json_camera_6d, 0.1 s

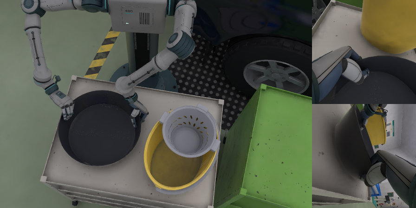R -418 56 1612, 2 87 50, 90 20 -39, 0, tips 15 36 122, 22 50 120, 4 50 123, -12 54 119, -27 60 107. L -90 105 1624, -25 92 31, -88 -9 -46, 0, tips 16 -37 119, 21 -50 120, 4 -51 124, -13 -50 118, -28 -50 106. Camera 2352, 2 -39 -92
{"right": {"position": [-0.418, 0.056, 1.612], "rotation": [0.442, -0.454, 0.774, 0.897, 0.203, -0.393], "gripper": 0.000, "thumb": [0.015, 0.036, 0.122], "index": [0.022, 0.050, 0.120], "middle": [0.004, 0.050, 0.123], "ring": [-0.012, 0.054, 0.119], "little": [-0.027, 0.060, 0.107]}, "left": {"position": [-0.090, 0.105, 1.624], "rotation": [0.394, 0.393, -0.831, -0.884, -0.085, -0.459], "gripper": 0.000, "thumb": [0.016, -0.037, 0.119], "index": [0.021, -0.050, 0.120], "middle": [0.004, -0.051, 0.124], "ring": [-0.013, -0.050, 0.118], "little": [-0.028, -0.050, 0.106]}}

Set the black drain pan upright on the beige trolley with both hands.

{"right": {"position": [-0.416, 0.059, 1.621], "rotation": [0.444, -0.462, 0.768, 0.895, 0.204, -0.395], "gripper": 0.000, "thumb": [0.022, 0.080, 0.091], "index": [0.020, 0.035, 0.112], "middle": [0.006, 0.033, 0.112], "ring": [-0.011, 0.048, 0.116], "little": [-0.027, 0.060, 0.107]}, "left": {"position": [-0.092, 0.106, 1.630], "rotation": [0.399, 0.378, -0.836, -0.876, -0.112, -0.469], "gripper": 0.000, "thumb": [0.020, -0.065, 0.105], "index": [0.019, -0.029, 0.109], "middle": [0.007, -0.022, 0.103], "ring": [-0.012, -0.048, 0.117], "little": [-0.028, -0.050, 0.106]}}
